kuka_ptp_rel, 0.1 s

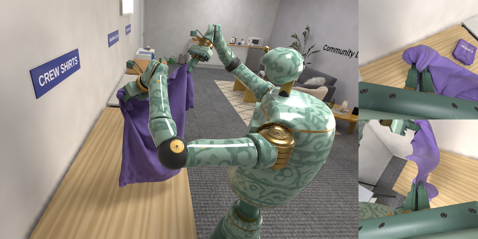R joints 110 34 -63 96 138 -100 40, 432 -54 1548, 29 59 -76, 89 -46 -1, 3. L joints 88 39 -56 95 92 -100 64, 596 196 1447, 71 -18 -68, -26 -96 -2, 7. Torso joints 554. Base. Camera 124 848 1781, 30 -83 -46, -92 -39 9

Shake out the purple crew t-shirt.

R: PTP_REL {A1 -0.28, A2 -1.00, A3 0.50, A4 -2.63, A5 0.96, A6 -0.89, A7 -2.71}
R: GRIP(0.0)
L: PTP_REL {A1 -1.82, A2 1.12, A3 0.99, A4 0.68, A5 0.86, A6 2.04, A7 -4.21}
L: GRIP(5.2)
